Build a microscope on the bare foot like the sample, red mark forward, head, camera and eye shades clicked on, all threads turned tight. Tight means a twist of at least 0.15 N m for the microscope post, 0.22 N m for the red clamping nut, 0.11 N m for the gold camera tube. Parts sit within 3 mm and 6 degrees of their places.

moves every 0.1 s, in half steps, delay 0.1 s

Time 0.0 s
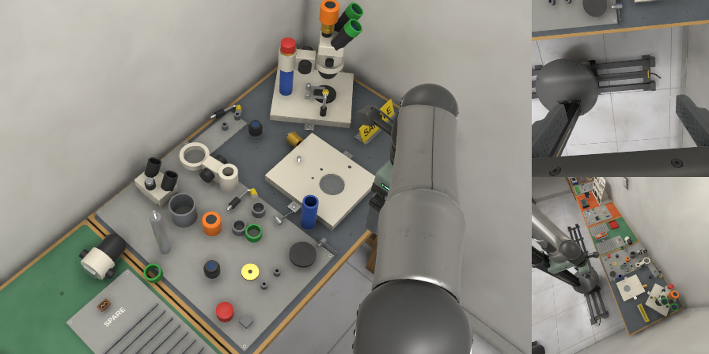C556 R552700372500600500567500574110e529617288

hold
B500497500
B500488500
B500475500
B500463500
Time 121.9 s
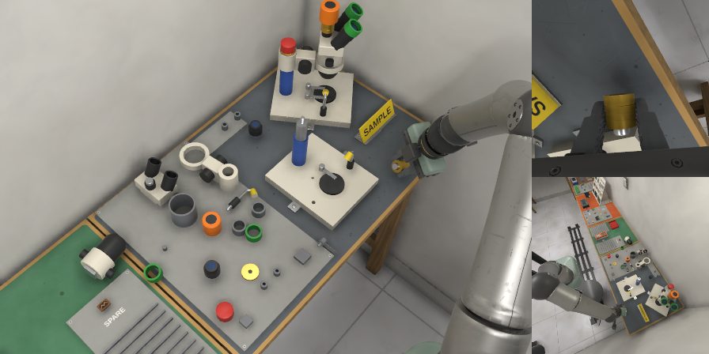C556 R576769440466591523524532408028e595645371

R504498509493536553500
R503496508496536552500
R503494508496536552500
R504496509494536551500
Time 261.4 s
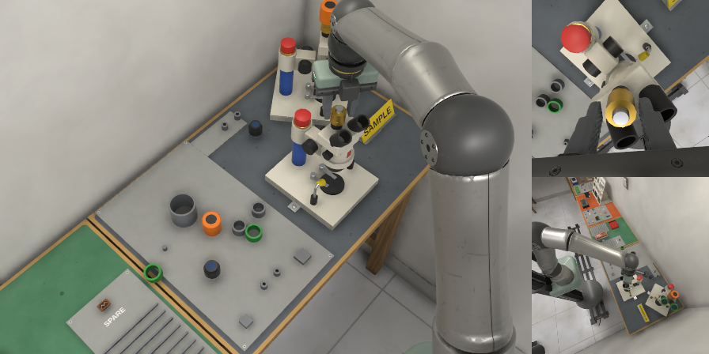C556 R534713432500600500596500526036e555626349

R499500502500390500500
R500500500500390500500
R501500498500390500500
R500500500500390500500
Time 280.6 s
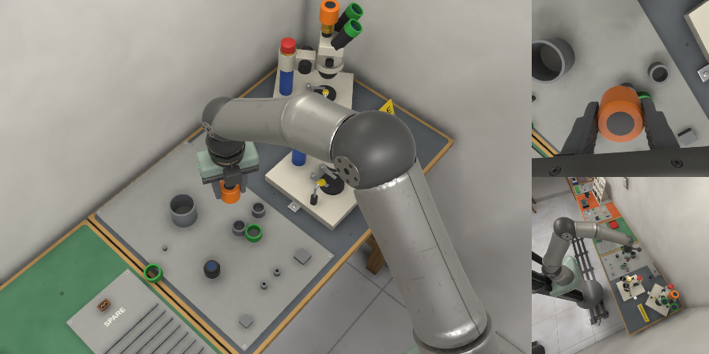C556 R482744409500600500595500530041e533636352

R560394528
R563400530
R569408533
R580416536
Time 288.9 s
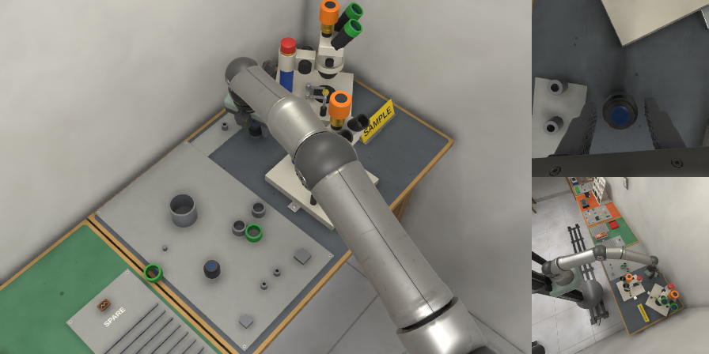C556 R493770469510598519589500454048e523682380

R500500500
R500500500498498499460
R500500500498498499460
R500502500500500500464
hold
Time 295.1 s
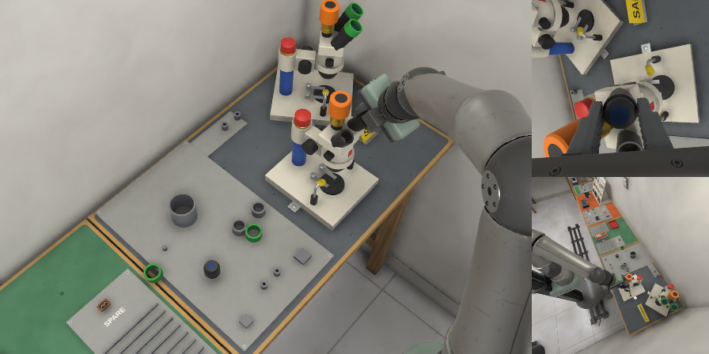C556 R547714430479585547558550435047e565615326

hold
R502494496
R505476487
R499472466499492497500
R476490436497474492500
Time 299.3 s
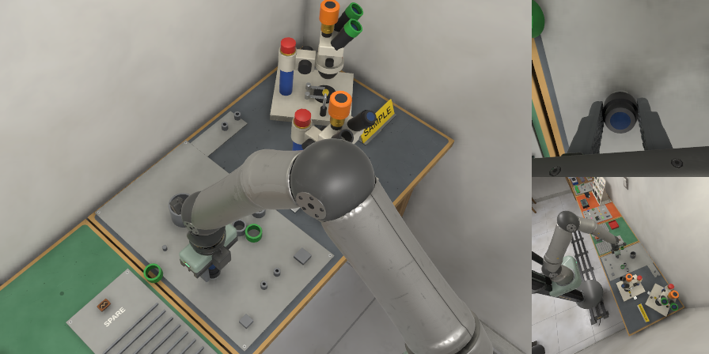C556 R472770375500600500567500574032e519640344

R506458501500502500500
R530446502500510504500
R554442505502520510500
R575434507503528515500
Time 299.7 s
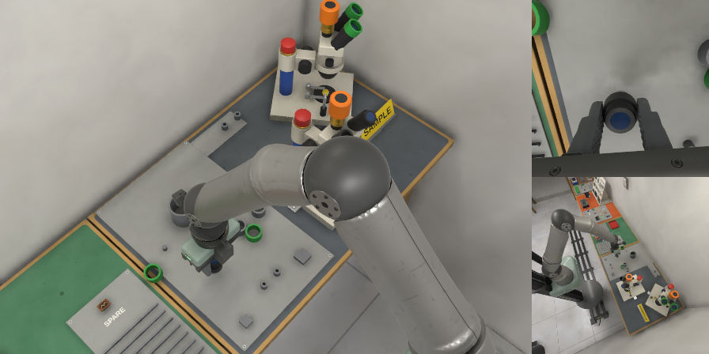C556 R475762375498600500570501572032e524635342

R589426507503532517500
R597422509503534517500
R597424511503534517500
R596424515503534517500
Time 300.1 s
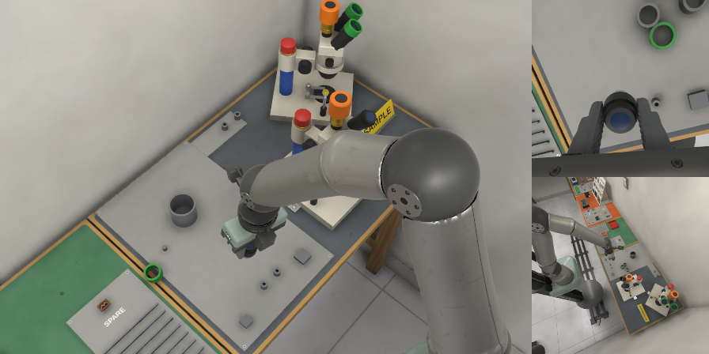C556 R493747377486599505584509554032e545621332

R594424523503536517500
R590426535504536518500
R586428551504536518500
R580430568502536519500
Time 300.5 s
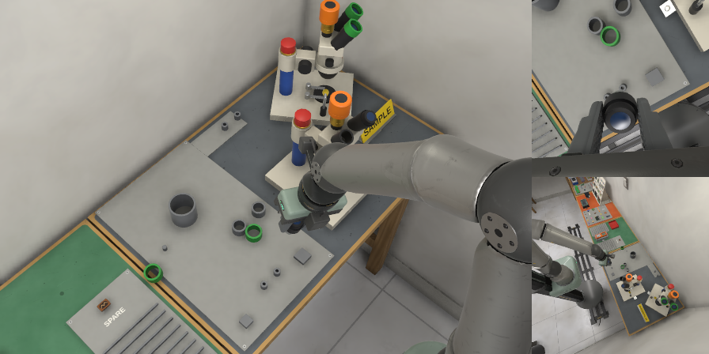C556 R514730382475596513593520530032e564613316

R573434582502536519500
R567440590504534518500
R563442593505534516500
R556448589503532515500
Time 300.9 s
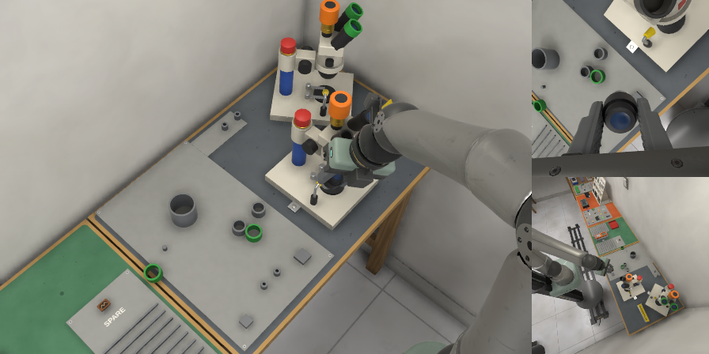C556 R531715398466591523594534505032e569612311

R548456578503528515500
R527482557502518510500
R509506536503510504500
R498512517502504501500
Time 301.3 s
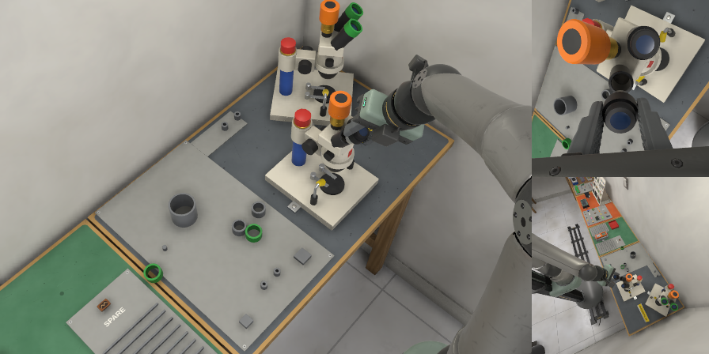C556 R541707415462587532589543488032e570613317

R498504504
hold
hold
hold
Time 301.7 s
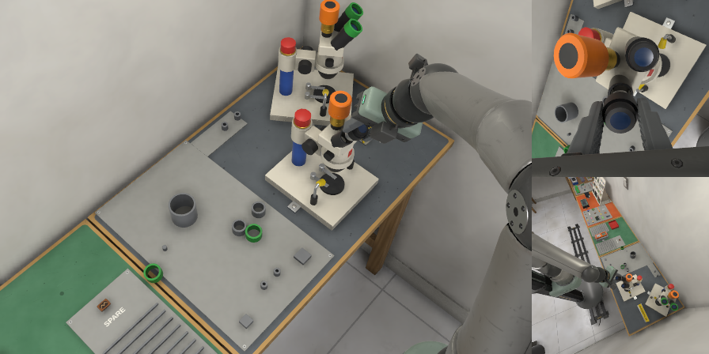C556 R541708417463586534589544486032e569613319

hold
R499504502
R496508503
R496510504
R496508503
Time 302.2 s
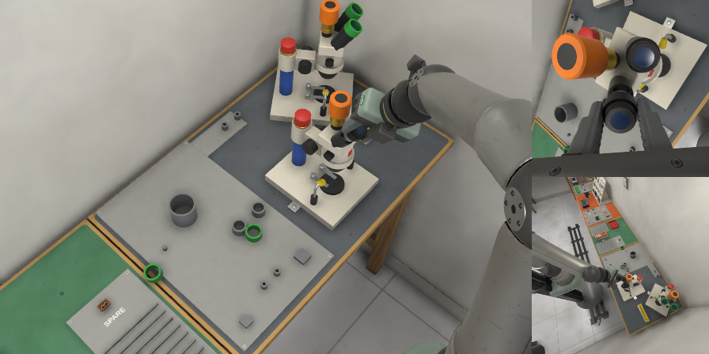C556 R540709418463587533589544486032e569613320

R496508503
R496508503
R496508504
R496508503
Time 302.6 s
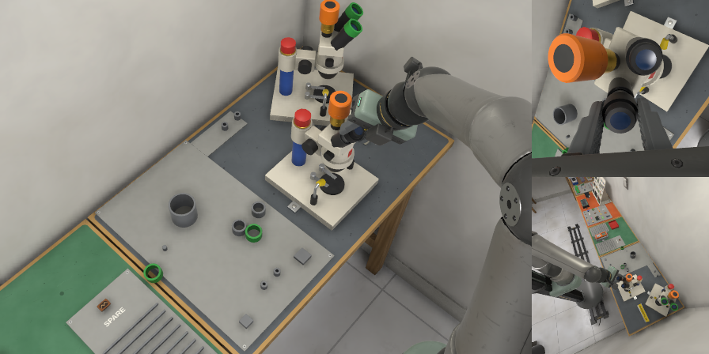C556 R539711418463587533589544486032e568614321

R496510503
R496510503499500502500
R496508503
R496508503
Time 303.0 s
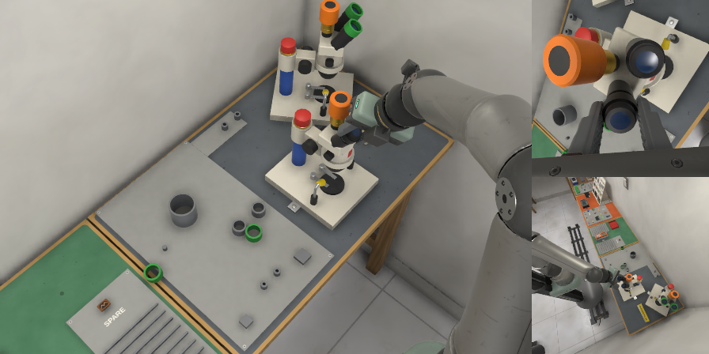C556 R539713419462586533589544486032e568614323

R496508503
R496510504
R496506503
hold
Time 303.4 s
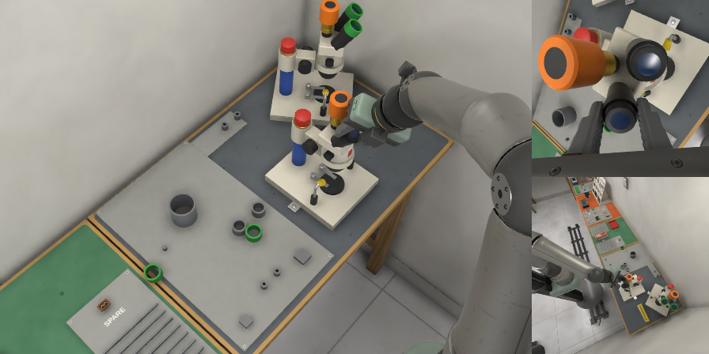C556 R538715420462586533589544486032e567615325

hold
R498504499500500500516
hold
hold
hold
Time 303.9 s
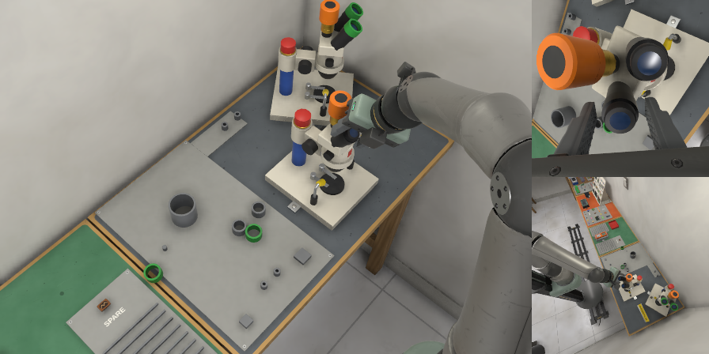C556 R538715420462586533589544486048e567615325

R506488496
R514470489
R507476468500490496500
R485508441497474487500
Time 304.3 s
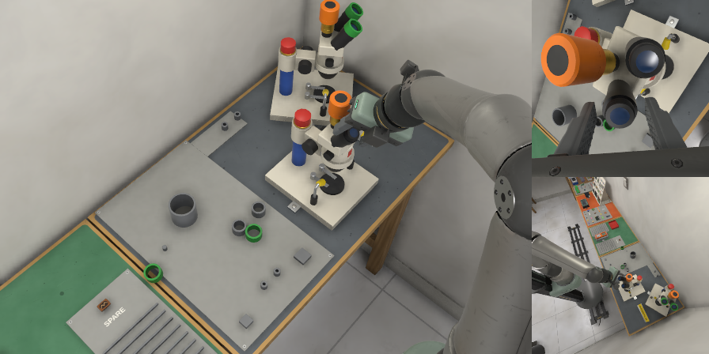C556 R539712419462586533589544486048e568614322

R463542423497464480500
R451566419497458476500
R439578426495454475500
R428584443493452474500
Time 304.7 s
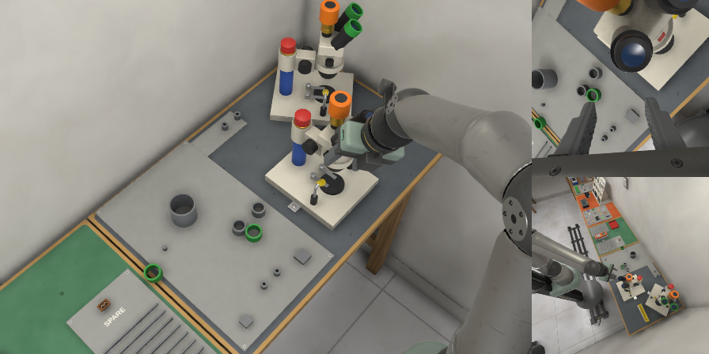C556 R532720403467592523594532508048e567613318

R420582464494452472500
R411578486496450473500
R404574503495452475500
R403568518495456475500
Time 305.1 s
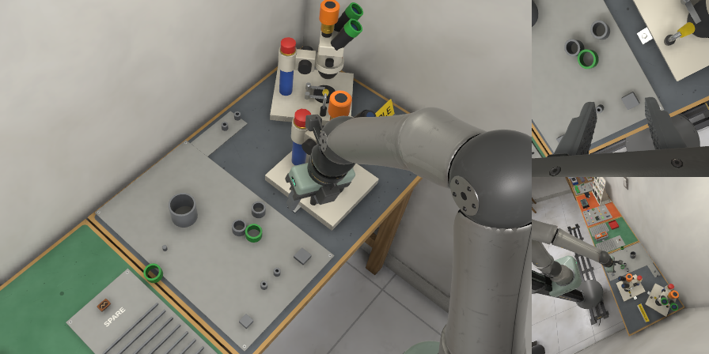C556 R515738395481598509589514542048e556618332

R410562524496458478500
R417558523497462480500
R439550518498472486500
R468542511499484493500
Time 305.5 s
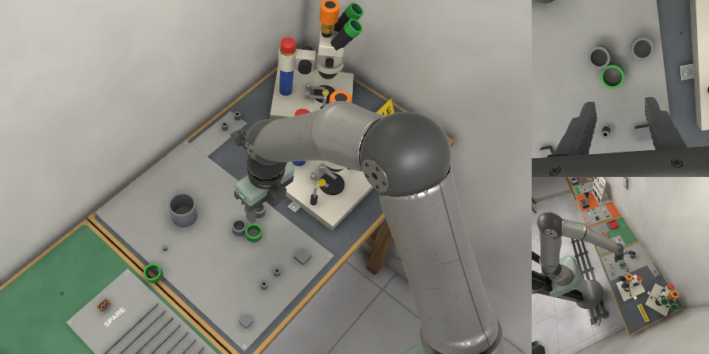C556 R495752400497600501573501569048e536631347

R488530505
hold
hold
hold
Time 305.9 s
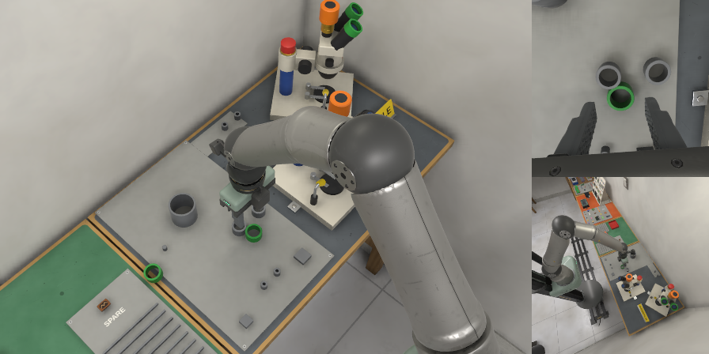C556 R490758401501600500568499574048e530636351

hold
R508520493500500500503
R513542487
R512558490
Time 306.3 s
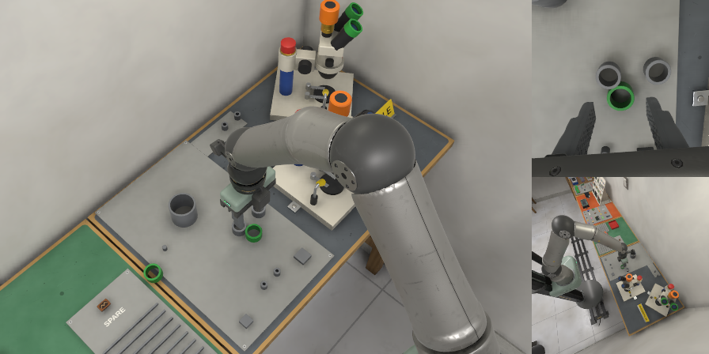C556 R491760401500600500568499574051e530636351

R507562495
R504552497
R501534498
R500516500
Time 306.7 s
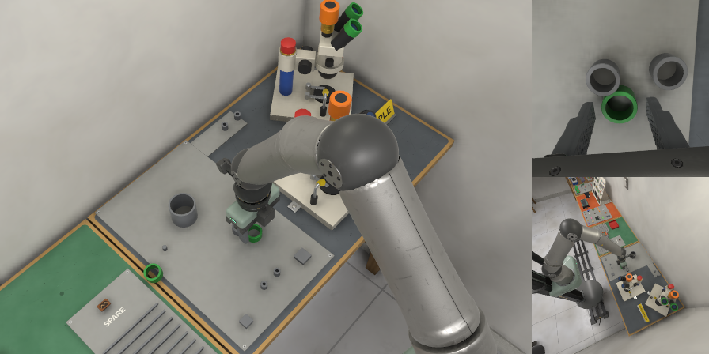C556 R493772399501600500568499574051e527642355

hold
R500500500
hold
R498500499500500500460
R498500499500500500460
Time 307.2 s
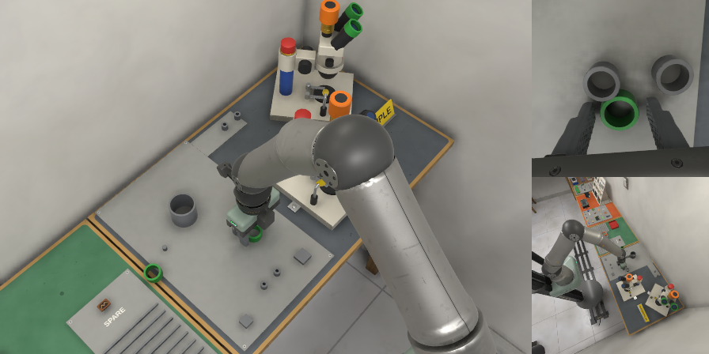C556 R493774399500600500568499574051e526643356

R500500500500500500460
R500500500500500500490
R502498501500500500490
R508480497500500500490
R518460496500502500500
